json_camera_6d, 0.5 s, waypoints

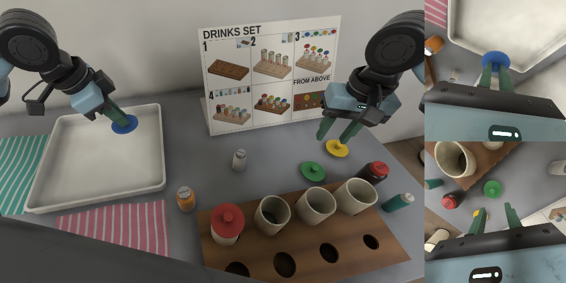R 273 -13 449, 0 63 78, -98 -16 13, 40. L -218 -56 474, 28 46 84, -46 -70 54, 17. Base. Head 12 52. Camera 489, 0 -62 -79
{"right": {"position": [0.273, -0.013, 0.449], "rotation": [-0.203, 0.760, -0.617, -0.979, -0.159, 0.127], "gripper": 0.040}, "left": {"position": [-0.218, -0.056, 0.474], "rotation": [-0.841, 0.541, -0.019, -0.465, -0.704, 0.536], "gripper": 0.017}, "base": [0.000, 0.000, 0.000], "head": [0.210, 0.906]}

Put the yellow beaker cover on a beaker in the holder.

{"right": {"position": [0.370, -0.020, 0.542], "rotation": [-0.359, 0.728, -0.584, -0.933, -0.279, 0.226], "gripper": 0.040}, "left": {"position": [-0.218, -0.055, 0.475], "rotation": [-0.841, 0.540, -0.020, -0.465, -0.704, 0.537], "gripper": 0.014}, "base": [0.000, 0.000, 0.000], "head": [0.212, 0.906]}
